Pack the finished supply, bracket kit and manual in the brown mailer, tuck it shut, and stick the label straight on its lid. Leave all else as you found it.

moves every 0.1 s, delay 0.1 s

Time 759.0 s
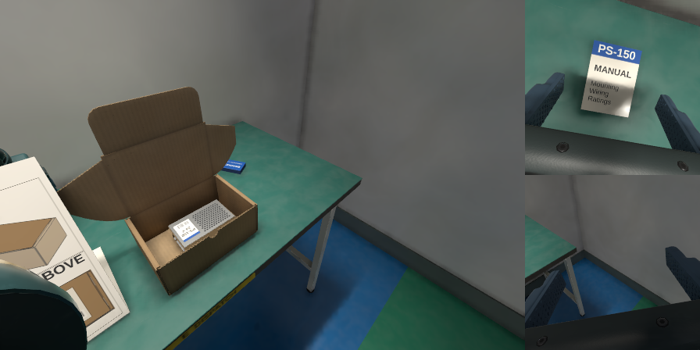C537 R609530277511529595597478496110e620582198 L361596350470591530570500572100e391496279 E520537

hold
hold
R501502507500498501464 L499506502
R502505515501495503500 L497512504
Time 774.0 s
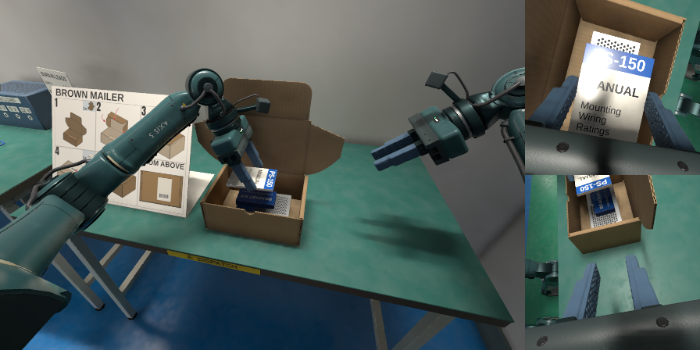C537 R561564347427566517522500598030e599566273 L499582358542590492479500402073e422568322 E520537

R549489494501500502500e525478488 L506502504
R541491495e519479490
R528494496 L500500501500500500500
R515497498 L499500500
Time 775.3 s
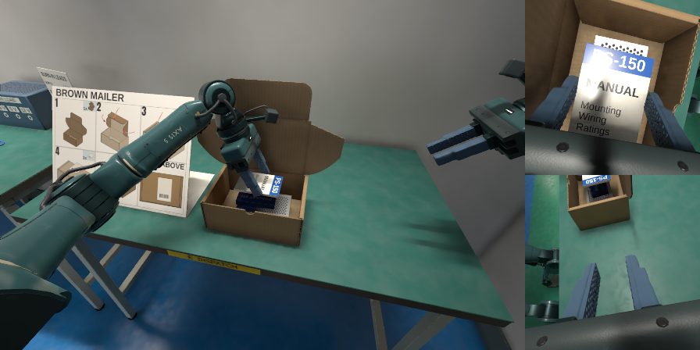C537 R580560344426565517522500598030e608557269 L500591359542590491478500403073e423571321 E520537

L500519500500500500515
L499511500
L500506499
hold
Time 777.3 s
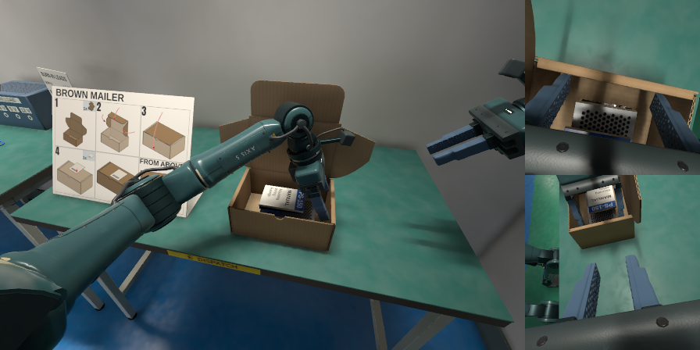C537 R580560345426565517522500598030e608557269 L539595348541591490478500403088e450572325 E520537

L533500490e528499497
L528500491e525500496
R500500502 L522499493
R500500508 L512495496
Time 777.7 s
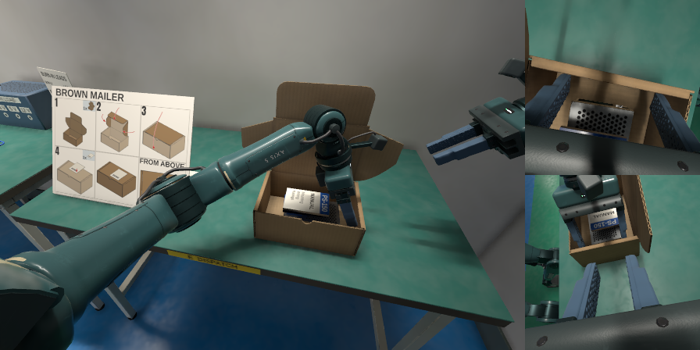C537 R580560345426565517522500598030e608557269 L553595344541591490478500402088e464571323 E520537

R500500516 L502491499
R500499522 L490480502
R501500522 L480470504500498499460
R500500515 L475460503501496497460
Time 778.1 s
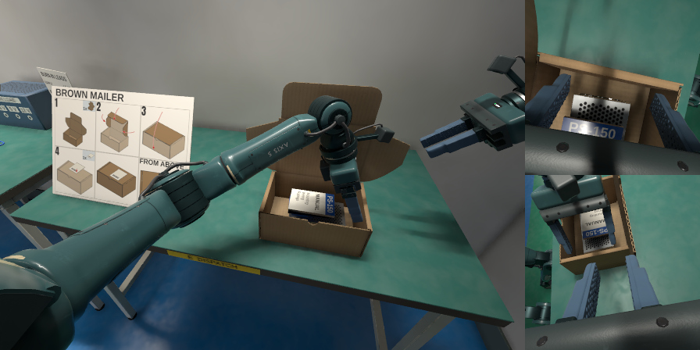C537 R580560353425564516522500598030e602549276 L550587344542590491479500402085e462568325 E520537

R500500507 L474454501501493495460
L474451498501490494460
L474451496502488493460
L475451495502487492460e480493503
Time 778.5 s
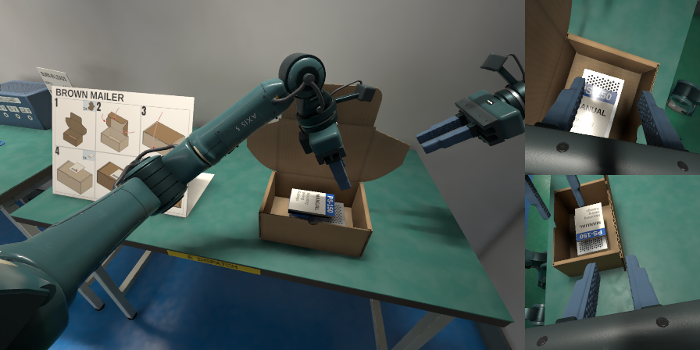C537 R580560355425565517522500598030e600547277 L538567344551586500493504400049e451563328 E520537

L475451495502487492460
L475451496502487492460e478481504
L474451496502487492500e473474504
L474451496502487492500e477474503
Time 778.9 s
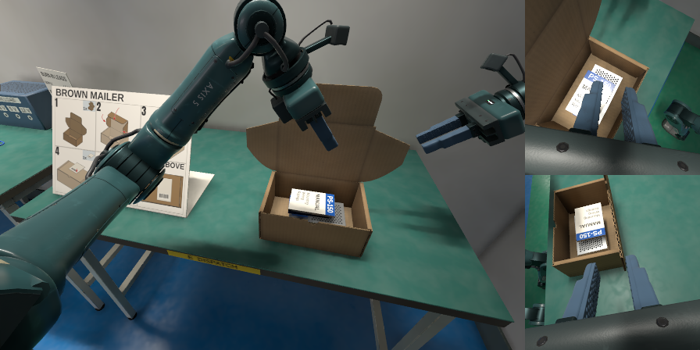C537 R580560355425565517522500598030e600547277 L529548342559580512511507401018e445559329 E520537

L475451496501487492500e476469501
R500500501 L477454498501487492500e477470499
L481459502502488493500e485477499
L493473514502488493500
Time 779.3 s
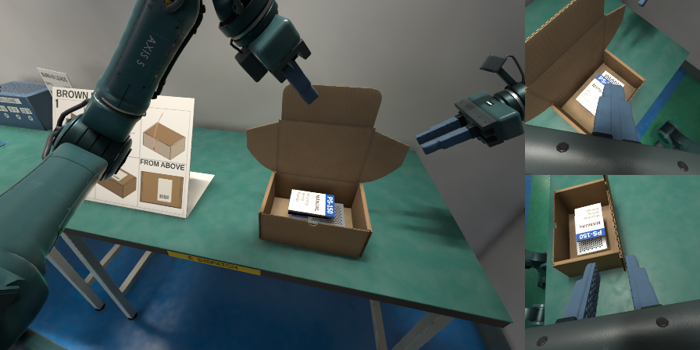C537 R580561355425564517522500598030e600548277 L518529341564572526530507405000e434547329 E520537

L507488527502487492500
L519502537502487492500
L526511543503487492500
L529515547503487492500
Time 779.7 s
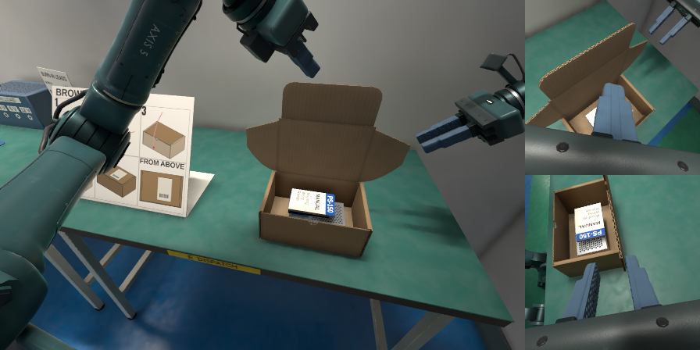C537 R580560355426565517522500598030e600547277 L524524355566563542551504414000e436545330 E520537

L529516547503487492500
L526514541503488493500
L521512534502490494500
L514507522502494496500
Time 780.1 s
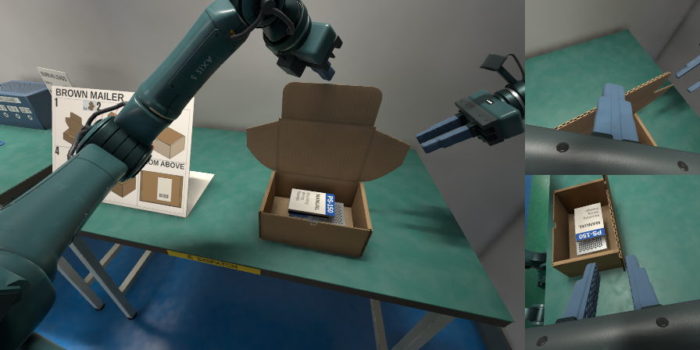C537 R580560355426565517522500598030e600547277 L534530371563556553564501423000e442548330 E520537

L507504511501497498500
L503502504
hold
hold
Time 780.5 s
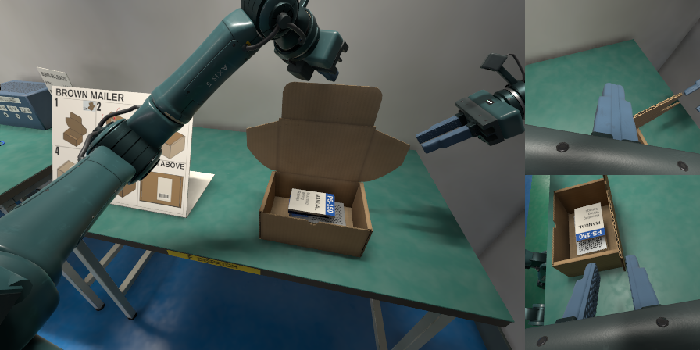C537 R580560355425565517522500598030e600547277 L536531376563553557567500426000e445549330 E520537

hold
R497501503
R494503506501500500500
R488507509
R484511511501500500500
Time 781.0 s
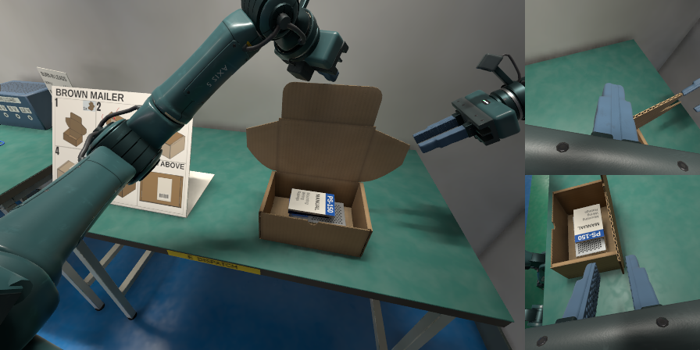C537 R578560356425564517522499598030e599547278 L536531376563553557567500426000e445549330 E520537

R480515510
R479518507500500500470
R482516505 L499501500
R487511504 L498503498
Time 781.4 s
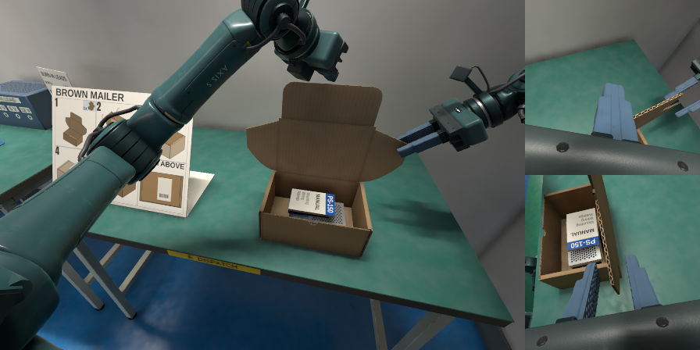C537 R569567360425564517522499598022e595552280 L536531376563553557567500426000e445550330 E520537

R493505502 L495506493500499499500
L493509486
L492512478500500500500
R500501501 L492517473
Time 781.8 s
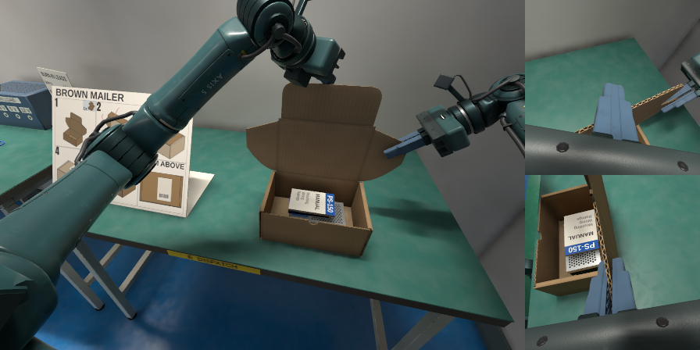C537 R567569361425564517522499598002e594553280 L535533373563552557568500426000e442552330 E520537

R500501501 L492525473
L494532476
L498535479
L501536482
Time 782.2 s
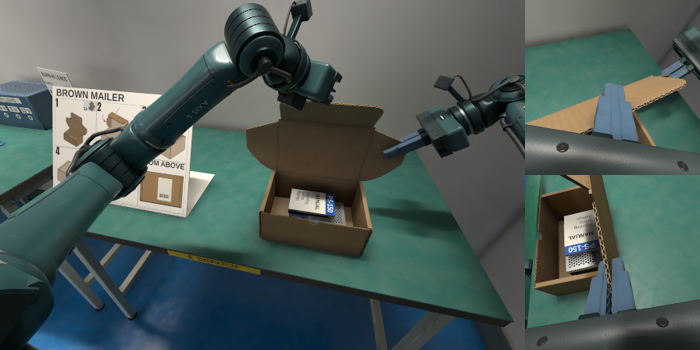C537 R567569361425564517522499598002e595553280 L532540361563552558567500426000e437558329 E520537

L505539489
L508537496
L506533502
L502525506
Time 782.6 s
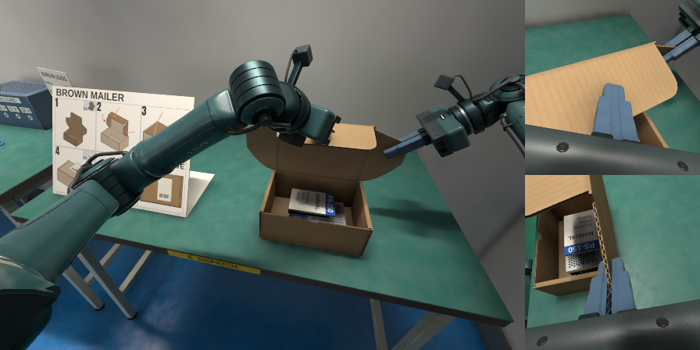C537 R567569361425564517521498598002e595553280 L533556356563552558568500426000e434567325 E520537

L495510503
R500501501500501500540 L486493501
R501500500500500500540 L476478502
R503498499500500500540 L468471505
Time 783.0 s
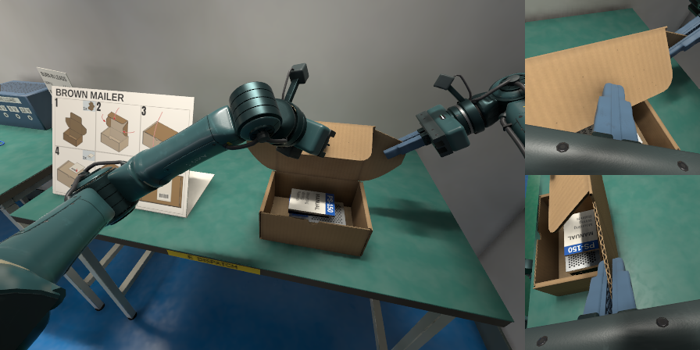C537 R567569361425564518522499598011e595553280 L530557357563553557567500426000e429566325 E520537

R509491498500500500534 L462471510
R517485496 L459475515
R523481495501502500500 L457482517
R525481496501505500500 L456486519500499500500
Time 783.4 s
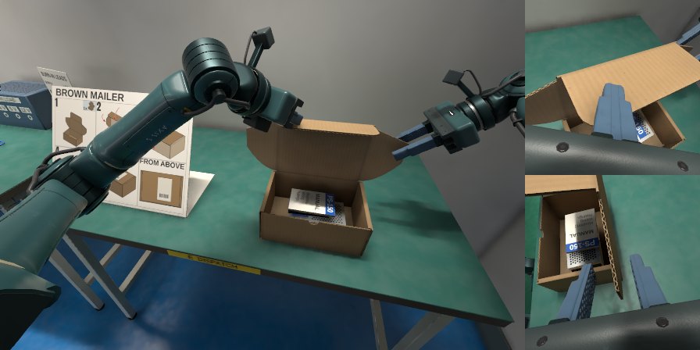C537 R572565360425564518522499598047e597549279 L513545361563553557567500426000e416561322 E520537

R522486499501509501500 L457489522500497500500
R517493501501513502500 L460491526501495499500
R513501503502517502500 L467499529501493499500
R511503505502519502500 L474511529501492500500
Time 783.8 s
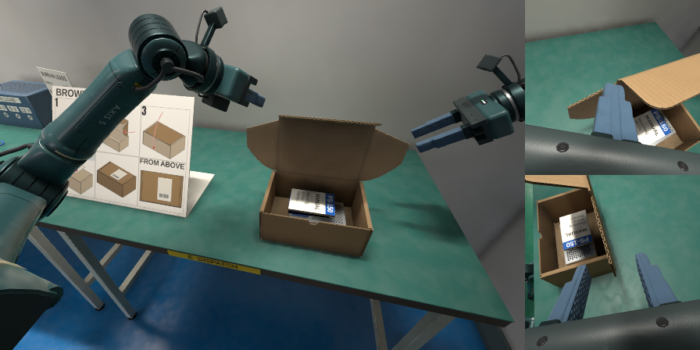C537 R580560359428563528534497594050e602550275 L497541370561552560570500429000e408559317 E520537

R510504505502519503500 L482526527502492500500
R511503505502519503500e511523482 L489537525502492499500
R511504505502519502500 L494542523501492499500
R511504505503519502500 L497542520501493499500
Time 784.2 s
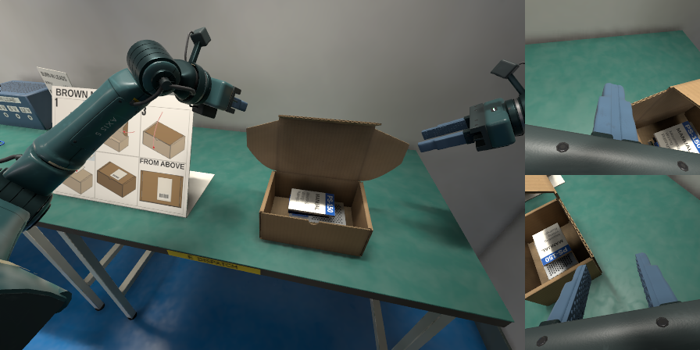C537 R585562361438559552562496578050e610563265 L489553383553550568579501439000e403564313 E520537

R509505505503518502500 L501537513501494499500
R507505505502518502500 L504528507501495500500
R503506506502519502500 L504517503501497500500
R501507506502519502500 L503507501
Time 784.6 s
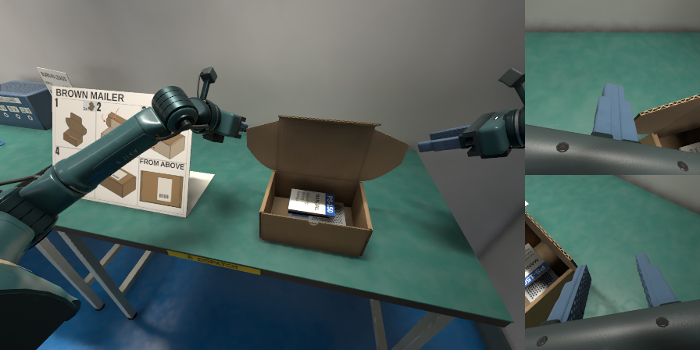C537 R589564364453555569581496558050e612569259 L489567388547549573584501445000e404570311 E520537

R500507506502519502500 L501502500500499500500
R500507506502519503500
R500508506502519502500
R500507505502518502500
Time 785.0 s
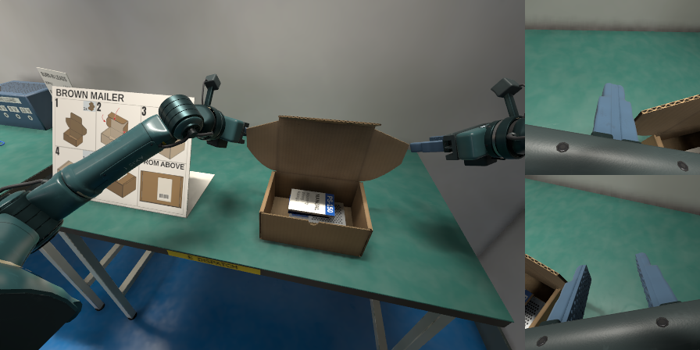C537 R588567366473552581594498533050e613574256 L490568388547549574584501446000e405570311 E520537

R500505504502515502500
R500504504502511501500
R500502502501506501500
hold
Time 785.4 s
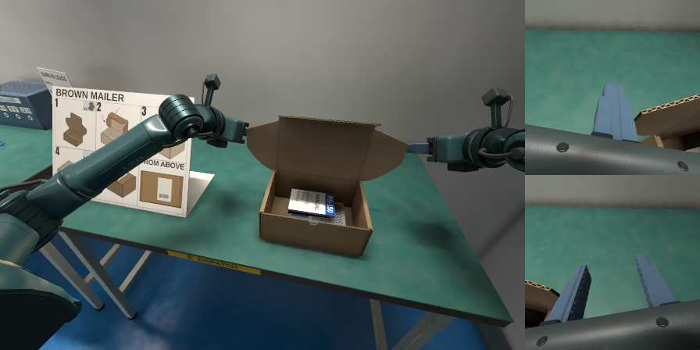C537 R588569368488548587599499514050e611577256 L490568388547549574584501446000e405570311 E520537

hold
hold
R497500500 L502500498
R495500499499500500500 L503500496
R492500495 L504501491499500500500
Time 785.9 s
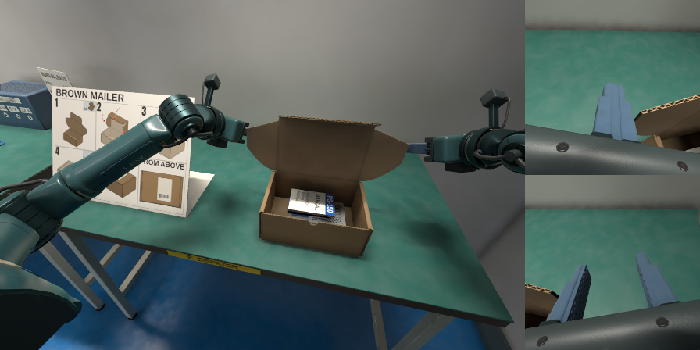C537 R588569368489549587599500513050e611577256 L490568388547549574584501446000e405571311 E520537

R490500491499499500500 L504501487499499500500
R490500487 L502500483
R490500484e501507493 L502500480
R487500483500499500500 L504500479
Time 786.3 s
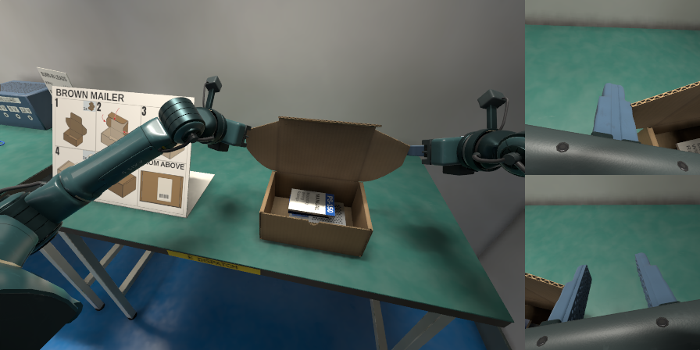C537 R585569363489550586599500513049e612578253 L490569382546550574585500447000e403571310 E520537

R485500484500498500500 L506501479
R483500486500496500500 L509501479499502500500
R482501488500494499500 L510502481498502501500
R480501492501490498500 L512502482498503502500
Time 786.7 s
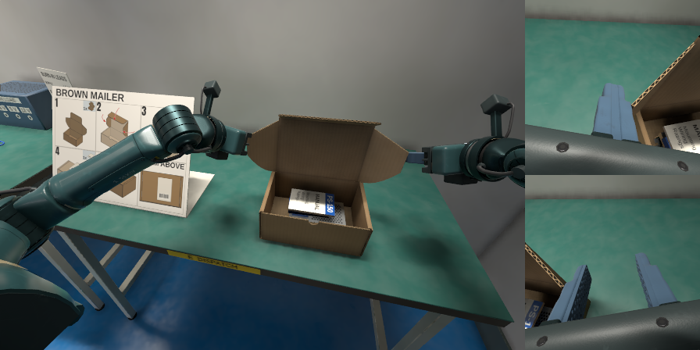C537 R580568357485550586599499517050e613580250 L492568374547550573584500446000e402571309 E520537

R480500495502487497500 L514501484498504502500
R481499497502484496500 L514501486498505502500
R482499499502482496500 L514500489498506502500
R484499502502482496500 L512499491498506502500
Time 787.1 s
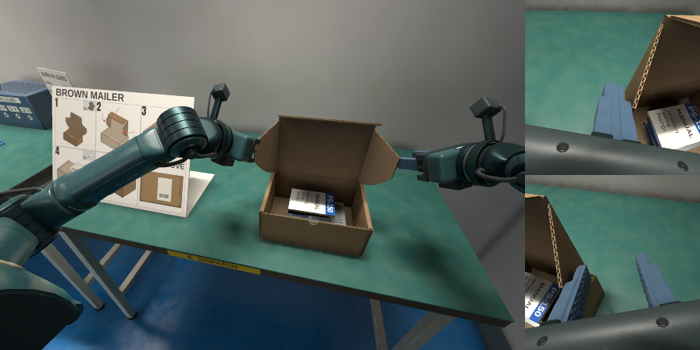C537 R571568354471549582593494537050e613579250 L497569367549553569581501441000e405572311 E520537

R486498503502482496500 L511499493498505501500
R488498503502481496500 L510499495498505501500
R489497504502481496500 L509500496498505502500
R489497504502481496500 L507500497498505502500
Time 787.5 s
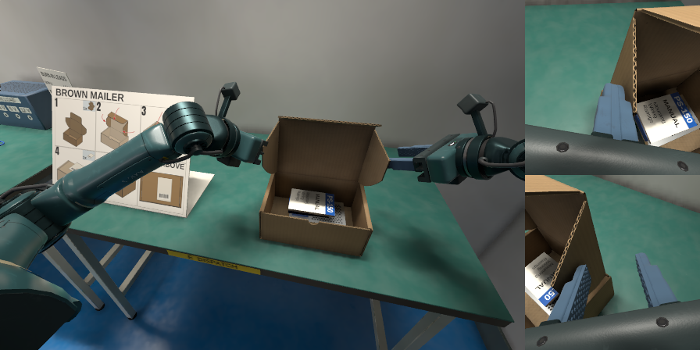C537 R566568355454549574581488557050e613577252 L501569365553556564577501436000e407572312 E520537

R489497504502481496500 L506499498497505502500
R489498503502482496500 L505499498497505502500
R489498503502482496500 L505499498498505501500
R489498503502482496500 L504499498498505501500
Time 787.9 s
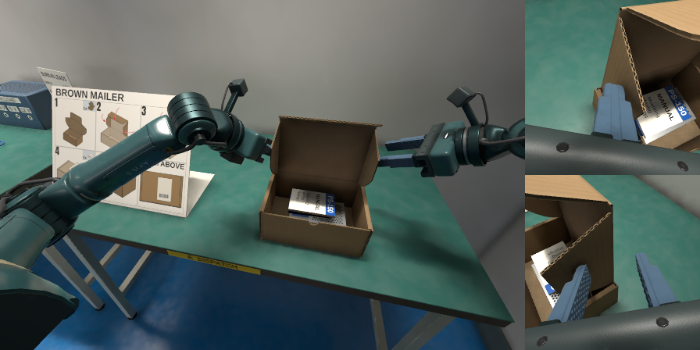C537 R562567357439550561561482577050e610574258 L504568364555560558572501431000e409570314 E520537

R488498502502482496500 L504499498498505501500
R487499500502482496500 L505500496498505502500
R487501498503484496500 L505501495498505502500
R488504494504488497500 L503504492
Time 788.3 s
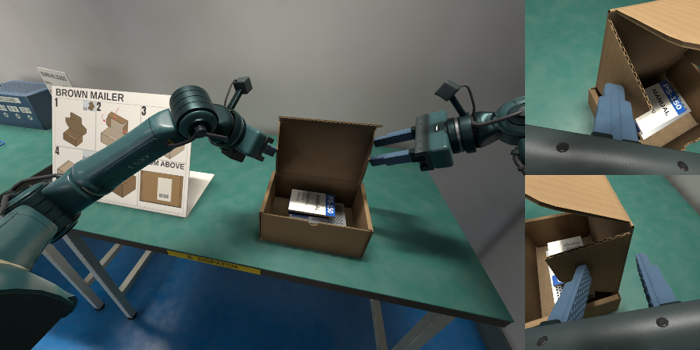C537 R557566357427553544537476590050e606569266 L506568363558563552567500426000e410570315 E520537

R489508488505492497500 L501507488499502500500
R491512483508496497500 L498512485
R493516481511499497500 L497516484500501500500
R495520482514500497500 L496520484
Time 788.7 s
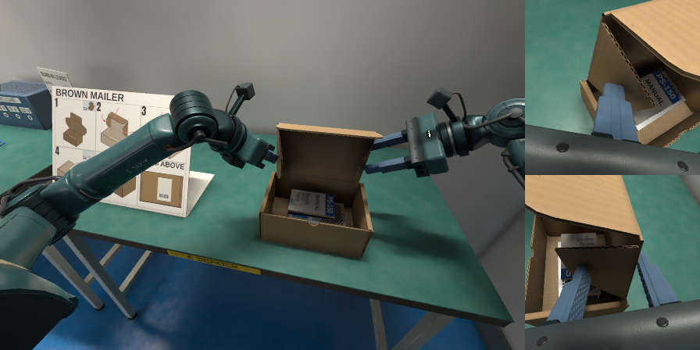C537 R553569353424553538523467592050e606572265 L506571358559564549564500423000e409570314 E520537

R496521484515500496500 L497521486
R497522486515500496500 L497522488
R498522488515500497500 L498521490
R498521490514501497500 L498520492
